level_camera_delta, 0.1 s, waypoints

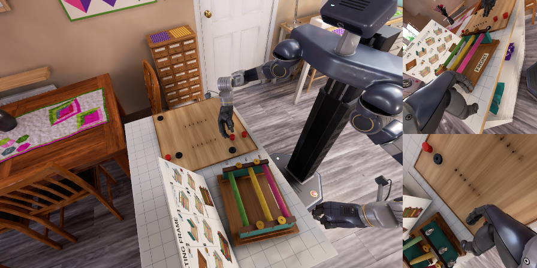R 58 747 631, 28 34 -90, -39 90 22, 46, tips 15 16 124, 24 77 126, 7 78 125, -10 41 66, -21 39 59. L 358 752 221, 0 100 0, 94 0 -35, 32, tips 15 -23 124, 24 -70 125, 6 -70 125, -10 -40 66, -21 -39 59. Base. Camera 1715, -8 76 65, 99 10 0

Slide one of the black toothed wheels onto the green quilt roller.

R439493538519491513501t500500500i500500500m500500500r500500500l500500499 L500500500500501500499t501500500i500501501r500500500l500500499 B500501500
